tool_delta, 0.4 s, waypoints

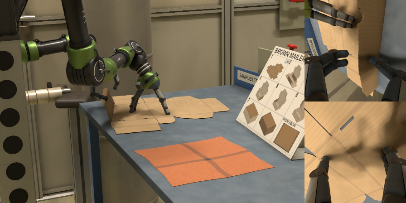R -30 519 1910, 1 100 0, -91 0 40, 126, tips 0 -74 147, 12 74 147, -12 74 147. L -178 468 2014, 67 75 0, -75 67 0, 44, tips 0 39 136, 12 -22 130, -12 -23 131. Base. Camera 536, -1 25 97, 100 4 0

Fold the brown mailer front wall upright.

R503502510501501499500t500504501i500498501m500501499 L506518481500500500487t500486495i500500500m500500500 B500500500
